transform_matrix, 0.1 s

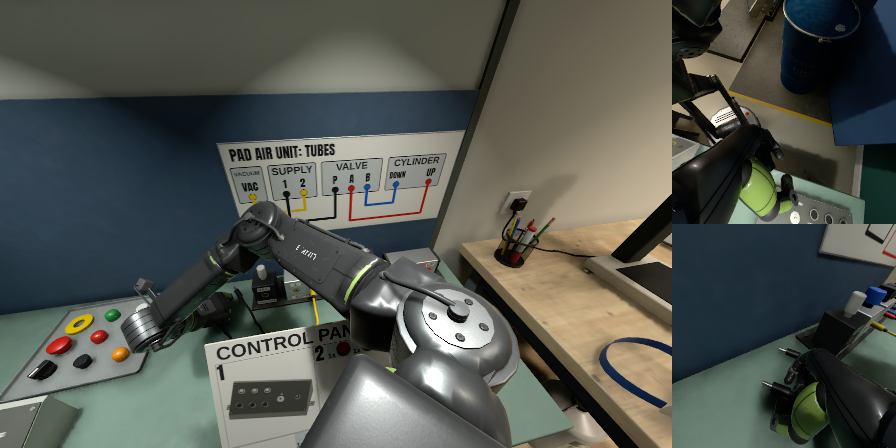R 560 -184 -4, 42 -9 -90, -21 -98 0, 11, tips 17 29 106, 17 66 108, 7 43 74, -10 41 66, -21 39 59. L 398 301 352, 56 39 -73, 82 -13 56, 12, tips 18 -28 106, 17 -66 108, 7 -44 74, -10 -40 66, -21 -39 60. Base. Head -56 36. Camera 70 -71 575, 45 -67 -59, -83 -56 0
right matrix: 0.884 -0.211 0.417 0.560 -0.190 -0.977 -0.091 -0.184 0.427 0.001 -0.904 -0.004; gripper: 0.011; thumb: 0.017 0.029 0.106; index: 0.017 0.066 0.108; middle: 0.007 0.043 0.074; ring: -0.010 0.041 0.066; little: -0.021 0.039 0.059
left matrix: -0.120 0.817 0.564 0.398 0.911 -0.135 0.389 0.301 0.394 0.561 -0.728 0.352; gripper: 0.012; thumb: 0.018 -0.028 0.106; index: 0.017 -0.066 0.108; middle: 0.007 -0.044 0.074; ring: -0.010 -0.040 0.066; little: -0.021 -0.039 0.060
base: 0.000 0.000 0.000
head: -0.982 0.634

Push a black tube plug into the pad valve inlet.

right matrix: 0.885 -0.213 0.414 0.559 -0.190 -0.977 -0.095 -0.184 0.424 0.005 -0.905 -0.006; gripper: 0.006; thumb: 0.017 0.031 0.107; index: 0.018 0.061 0.108; middle: 0.007 0.044 0.074
left matrix: -0.120 0.817 0.563 0.399 0.911 -0.135 0.390 0.301 0.395 0.560 -0.728 0.352; index: 0.017 -0.067 0.107; middle: 0.007 -0.044 0.073; ring: -0.010 -0.041 0.065
head: -0.980 0.634
